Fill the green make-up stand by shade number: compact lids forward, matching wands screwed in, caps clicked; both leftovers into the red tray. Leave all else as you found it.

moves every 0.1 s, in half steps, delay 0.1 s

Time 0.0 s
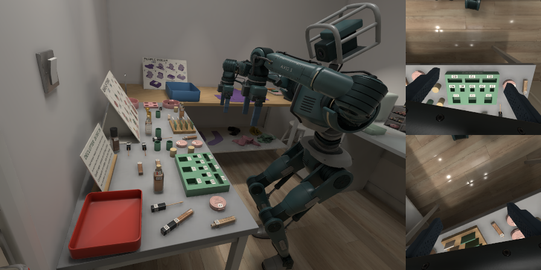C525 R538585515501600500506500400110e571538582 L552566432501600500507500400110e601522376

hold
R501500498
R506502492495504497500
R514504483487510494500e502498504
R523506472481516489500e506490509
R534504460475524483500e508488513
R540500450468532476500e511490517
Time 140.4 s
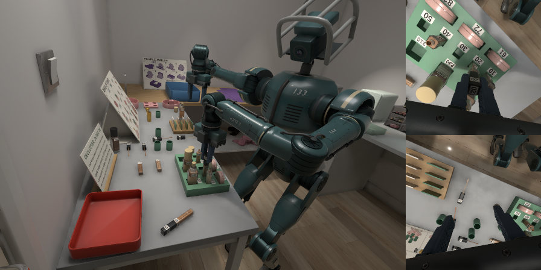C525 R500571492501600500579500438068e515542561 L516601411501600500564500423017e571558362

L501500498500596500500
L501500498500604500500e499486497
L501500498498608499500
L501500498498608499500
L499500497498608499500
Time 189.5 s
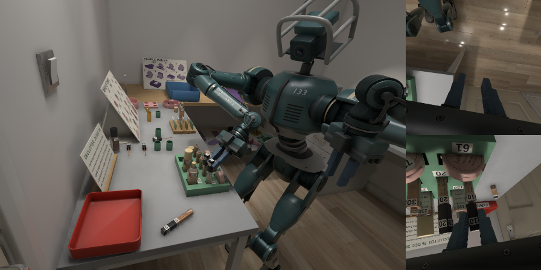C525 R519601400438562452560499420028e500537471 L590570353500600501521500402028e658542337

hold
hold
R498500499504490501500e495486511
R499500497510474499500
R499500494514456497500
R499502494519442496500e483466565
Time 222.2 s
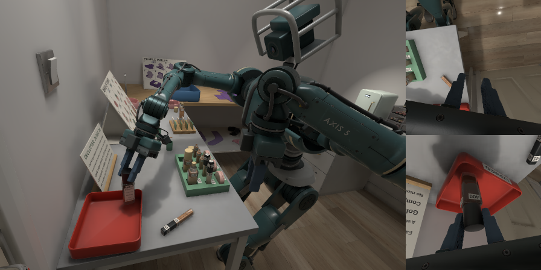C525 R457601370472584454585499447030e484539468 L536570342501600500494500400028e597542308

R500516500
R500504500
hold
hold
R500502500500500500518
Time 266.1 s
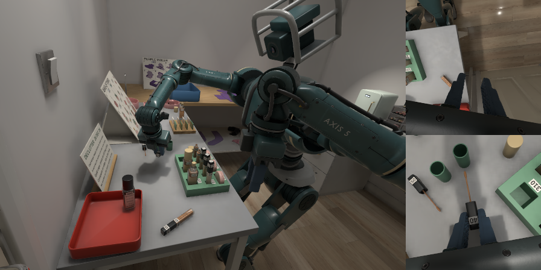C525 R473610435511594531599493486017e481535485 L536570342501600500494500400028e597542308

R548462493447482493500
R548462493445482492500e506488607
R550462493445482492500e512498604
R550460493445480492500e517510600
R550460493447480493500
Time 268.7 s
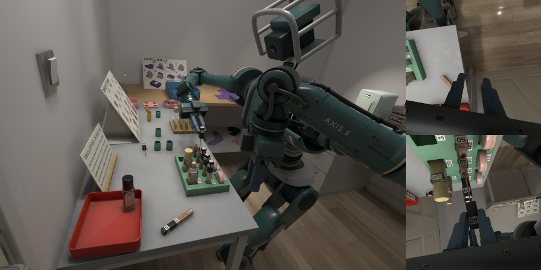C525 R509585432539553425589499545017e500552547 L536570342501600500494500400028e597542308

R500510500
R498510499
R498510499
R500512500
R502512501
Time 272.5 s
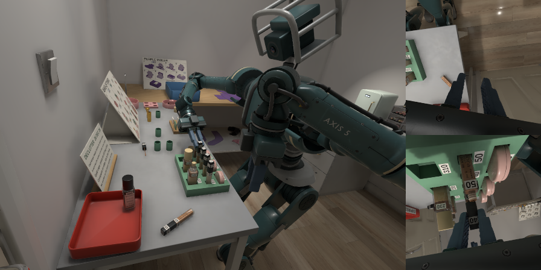C525 R509600432539553425589499545024e500558546 L536570342501600500494500400028e597542308

hold
R500500500500498500500
R501502498504490505500
R503502499509480511500
R503502499517464518500
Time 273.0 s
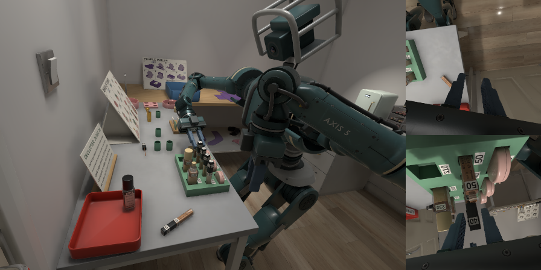C525 R509600431541556428587500550028e497558544 L536570342501600500494500400028e597542308

R503504499521452523500e451478436
R503504499523446527500
R503504499524446528500
R500504500523446530500
R499504502522444532500e463462418
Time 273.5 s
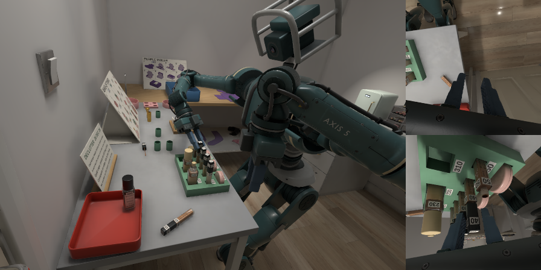C525 R510601431550580467550504586028e485551525 L536570342501600500494500400028e597542308

R499502502517442535500
R499500502511440538500
R498500503504438541500
R499500502500436543500e492460454
R497500501497436544500
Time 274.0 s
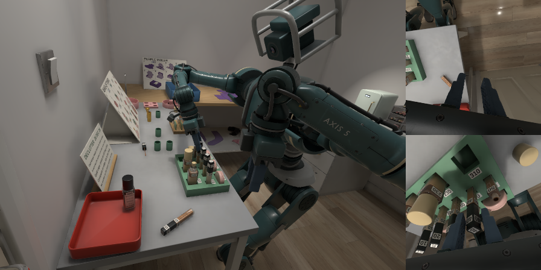C525 R509601432530595495500505600028e480541507 L536570342501600500494500400028e597542308

R498500499497438541500
R498498499498452532500
R498498499497468522485
R498500499499484512500
hold
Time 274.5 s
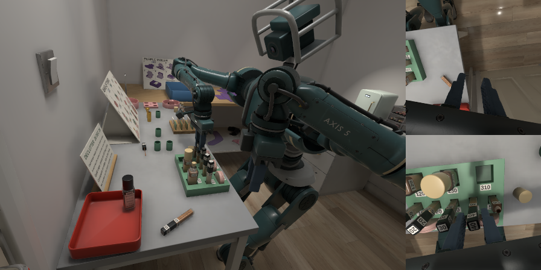C525 R509601431501600500456501590018e480536501 L536570342501600500494500400028e597542308

hold
R500500500500504500500
R500500500500524500495
R500500500500550500500e501490503
R500500500500578500500
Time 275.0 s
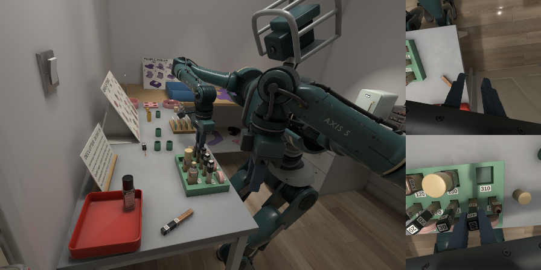C525 R509601431500600500466500594017e480535500 L536570342501600500494500400028e597542308

R500500500500598500500
R500502500500606500500
R500502500500606500500e502490497
R500502500500606500500
R500502500500608500500
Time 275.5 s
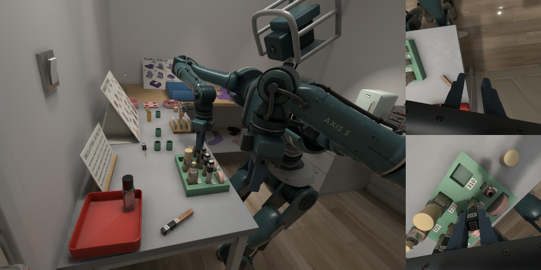C525 R509601431501600500562499578017e481533500 L536570342501600500494500400028e597542308

R500502500500608500500e502488501
R500502500500608500500
R500502500500606500500
R500502500500606500500
R500502500500606500500e503488499
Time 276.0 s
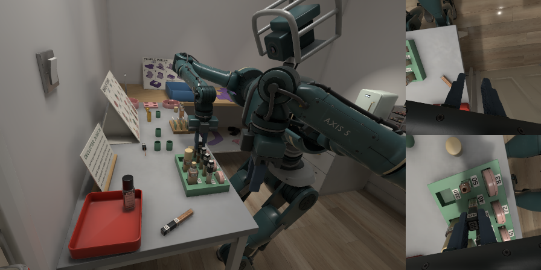C525 R509601431501600500599499490017e481531500 L536570342501600500494500400028e597542308

R498502499500608500500
R498502499500608500500
R498502499500608500500
R500502500499608502500e504486498
R500502500499606502500
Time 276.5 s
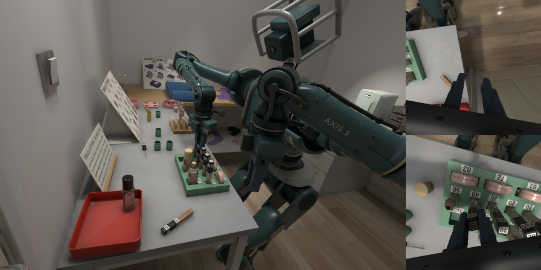C525 R509601431501600500553499415017e482528500 L536570342501600500494500400028e597543308

R498502499500606500500
R498502499500608500500e503488495
R498502499500608500500
R500502500499604502500
R499502502499588502500e505486496
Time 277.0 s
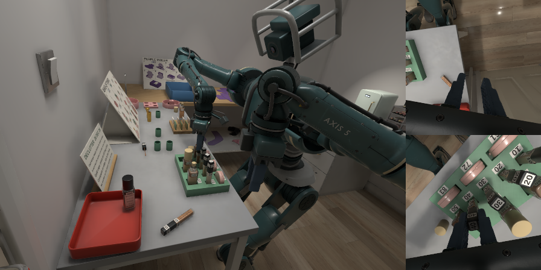C525 R509601431501600500458500409017e483525499 L536570342501600500494500400028e597542308

R497502501500566500511
R498502499500536500500
hold
hold
R500498500500496500500
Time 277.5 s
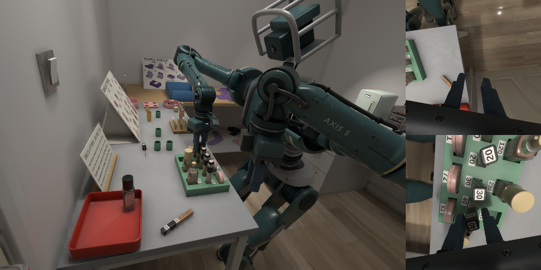C525 R509602431501600499425500433028e483523499 L536570342501600500494500400028e597542308

R500498500500476500500
R500500500500452500500
R500500500500424500500
R500500500500406500500e498510499
R500500500500398500500
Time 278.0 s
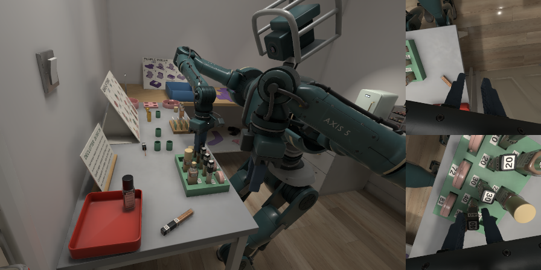C525 R509601431501600499461500408028e483525499 L536570342501600500494500400028e597542308

R500500500500396500500
R500500500500396500500e497510501
R500500500500396500500
R500500500500396500500
R500502500500396500500
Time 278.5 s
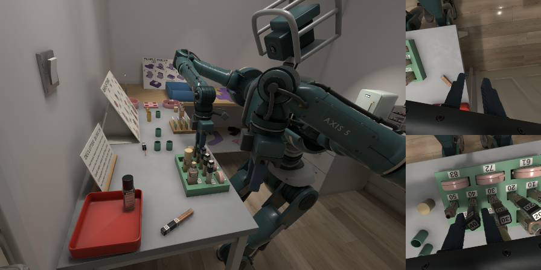C525 R509601431501600500561499421028e482529500 L536570342501600500494500400028e597542308

R500500500500396500500e498506503
R500500500500396500500
R500500500500396500500
R500500500500396500500e498508499
R500500500500396500500
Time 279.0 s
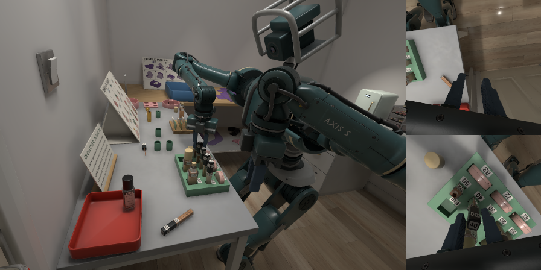C525 R509602431501600500600499496028e481531500 L536570342501600500494500400028e597542308

R500500500500396500500
R500500500500396500500e498506503
R500500500500396500500
R500500500500394500500
R500500500500394500500
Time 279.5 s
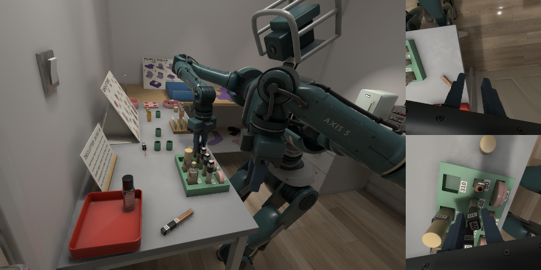C525 R509601431501600500551499586028e481534500 L536570342501600500494500400028e597542308

R499500502500396500500e500502500
R500502500500396500500
R500500500500396500500
R500500500498400499500
R500500500498416499500e501502503
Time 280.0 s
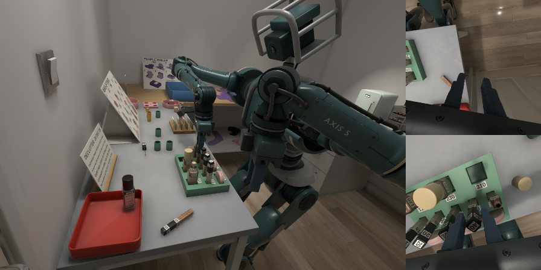C525 R509601431501600500458500591028e480536501 L536570342501600500494500400028e597542308

R500500500500438500485
R500500500500464500500
R500500500
hold
hold
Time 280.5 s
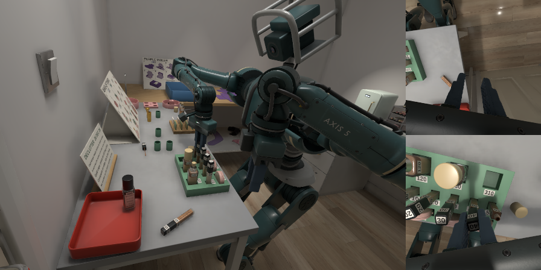C525 R509601431501600500433501574017e480536501 L536570342501600500494500400028e597542308

R500500500500500500495
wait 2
R500500500500544500500
R500500500502588501500
R500500500502604501500
R500500500500602500500e502490497
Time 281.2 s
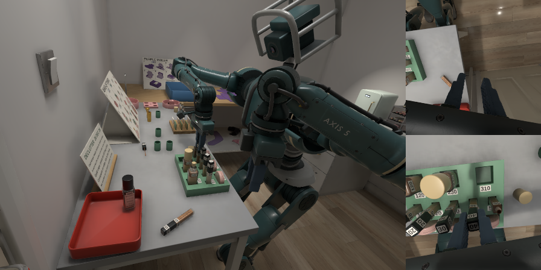C525 R509602431501600500478500598017e480536500 L536570342501600500494500400028e597543308

R500500500500602500500
R500500500500604500500
R500500500500604500500e502490501
R500500500500604500500
R500500500500604500500
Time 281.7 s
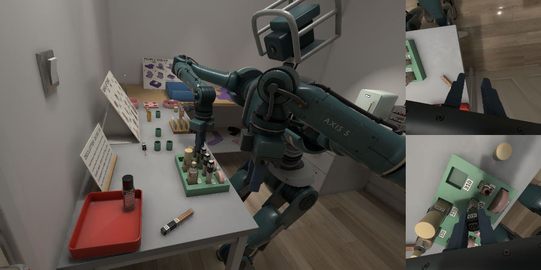C525 R509602432501600500568499573017e481533500 L536571342501600500494500400028e597542308

R501500498500604500500e501490498
R501500498500604500500
R500500500500604500500
R500500500500604500500e503490499
R500500500500604500500
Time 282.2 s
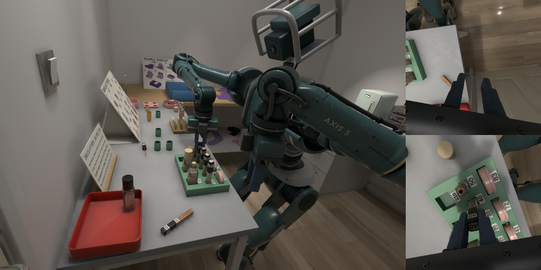C525 R509602431501600500597499476017e481531500 L536571342501600500494500400028e597542308

R498500499500604500500
R498500499500602500500e503488499
R500500500500584500500
R500500500499564502500
R500500500499550502500
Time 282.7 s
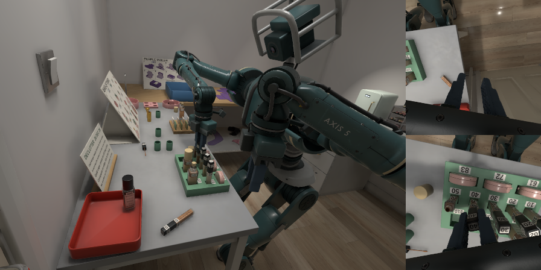C525 R509602431501600500553499415017e482529500 L536570342501600500494500400028e597542308

R498500499500542500500
R498500499500538500500
R498500499500536500500
R498500499500528500500
R498500499500518500500
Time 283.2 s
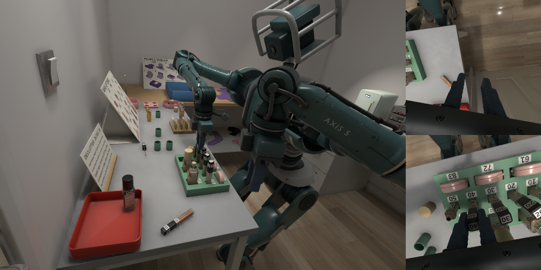C525 R509602431501600500525499403018e482528500 L536570342501600500494500400028e597542308

R500500500500500500500
hold
hold
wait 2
R500500500500500500511
hold
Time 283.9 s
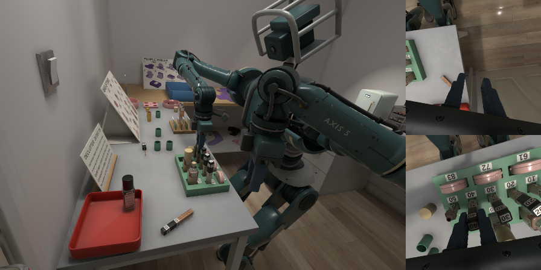C525 R509602431501600500526499404017e482528500 L536570342501600500494500400028e597542308

hold
hold
hold
R500488500
R500470500
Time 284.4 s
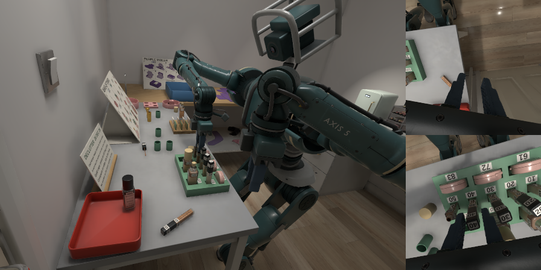C525 R509600431501600500526499404028e482528500 L536570342501600500494500400028e597542308

R483456508500512500500
R455452521500530500495
R429460534500546500500
R415474542500556500500
R407488546500562500500
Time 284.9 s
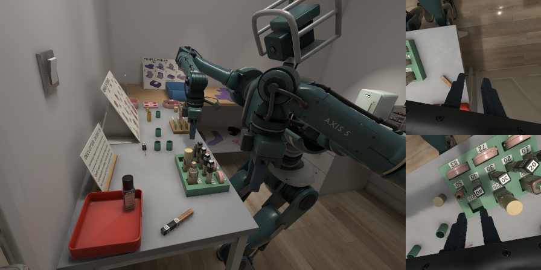C525 R493590439501600499489499401023e485524512 L536570342501600500494500400028e597542308

R404498547502562501500e514500550
R407508546502562501500
R408518544500562500500
R408530544500560500500
R411538544502558501500
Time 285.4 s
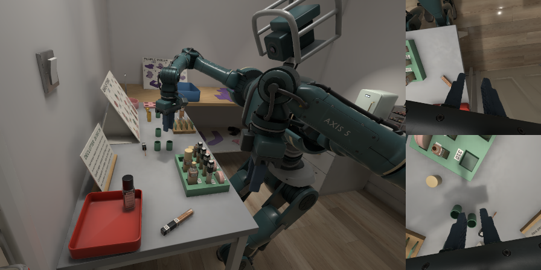C525 R470594450502600500441500419023e487528523 L536570342501600500494500400028e597542308

R415544542502556501500
R417552538501554503500
R421558539501552503500e494524498
R425562537499550502500e491526492
R443558527499538502500e491526489
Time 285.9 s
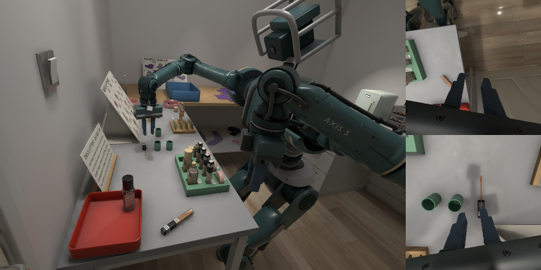C525 R448608461501600500409501458023e486535523 L536570342500600500494500400028e597542308

R469550513500520500500
R491532503
R498512499501502503500
R500502500
hold
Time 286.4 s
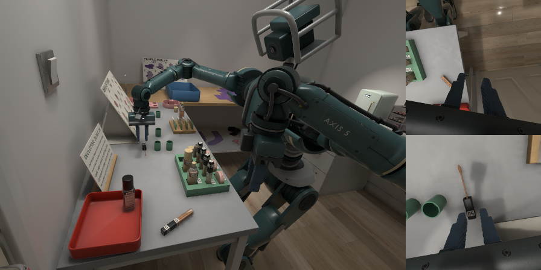C525 R444616463500600500405500468023e485538522 L536570342501600500494500400028e597543308

hold
R504504501
R511512502498502499500
R512522503
R506528502
R502532501
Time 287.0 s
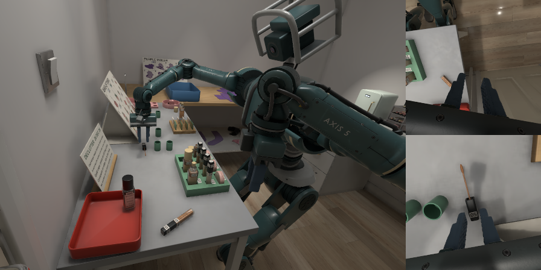C525 R446619463501600499405500468023e485540523 L536570342501600500494500400028e597543308

R500534500
R500526500
R500516500
hold
hold
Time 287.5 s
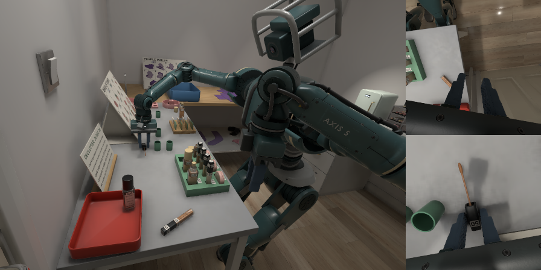C525 R446626463501600500405501468023e484543522 L536570342501600500494500400028e597543308

R500500500500500500490
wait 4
R500500500500500500495
hold
hold
R500482500
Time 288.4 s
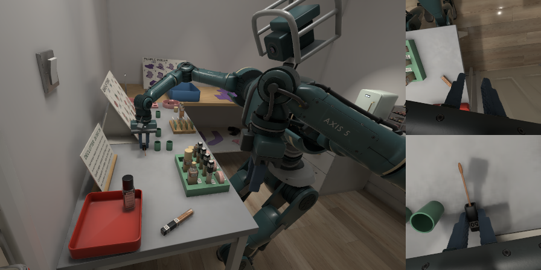C525 R446626463501600500405501468017e484543522 L536570342501600500494500400028e597543308

R501460498500494500500
R503448492500468500500e501474498
R506450484500438500500e498476492
R507466478500414500500e496488488
R509482475500402500500e494496484
